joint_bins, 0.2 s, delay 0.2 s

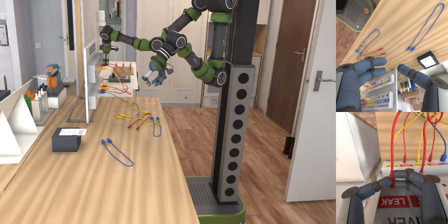R joints 12 38 68 -38 -91 -109, 682 -417 1050, 5 0 -100, -5 100 0, 2, tips 0 -9 125, 12 10 130, -12 11 130. L joints 34 -6 137 11 -87 -162, 419 366 1096, 22 -26 -94, 76 65 0, 21, tips 0 19 130, 12 -19 131, -12 -19 131. Torso joints 747. Base. Camera 528 1759 1429, -13 -94 -31, -99 12 5

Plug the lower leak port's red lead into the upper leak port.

128 127 131 128 127 127 0 128 128 128 128 128 128 128 128 128 128 128 128 128 128 128 42 128 128 128 128 128 128 128 128 128 128 128 128 128
